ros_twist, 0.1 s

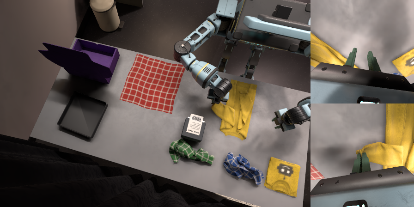R 536 -162 865, 1 0 -100, -7 100 -1, 3. L 585 196 897, -1 0 -100, 86 52 -1, 33. Base. Camera 1022 -335 2142, -28 -12 -95, -29 96 -4

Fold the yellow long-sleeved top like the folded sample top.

right_twist: {linear: {x: -0.048, y: 0.079, z: 0.082}, angular: {x: -0.05, y: -0.08, z: 0.59}}
right_gripper: {position: 0.000}
left_twist: {linear: {x: 0.000, y: 0.000, z: 0.000}, angular: {x: 0.00, y: 0.00, z: 0.00}}
left_gripper: {position: 0.033}
cmd_vel: {linear: {x: 0.000, y: 0.000}, angular: {z: 0.00}}
